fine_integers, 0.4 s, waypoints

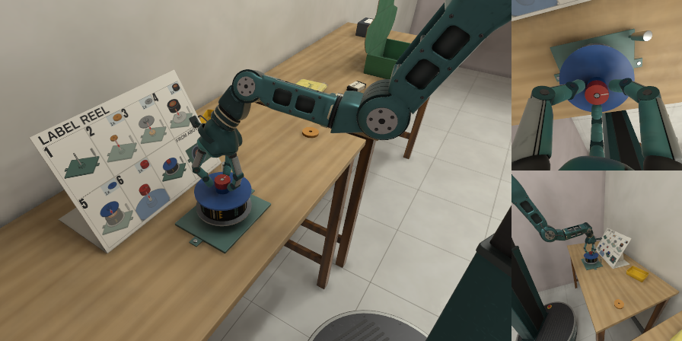R 417 308 121, 0 0 -100, -29 -96 0, 43, tips 0 -30 153, 26 15 152, -26 15 152. Base. Camera -206 602 687, 67 -41 -62, -52 -85 1
41747,30786,12129,-31067,4610,-40,4346,0,-2986,15278,2622,1513,15250,-2594,1498,15245,0,0,0

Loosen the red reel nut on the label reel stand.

41756,30818,12164,-31205,3460,-65,1642,0,-1089,14609,466,250,14314,-415,250,14302,10,0,0
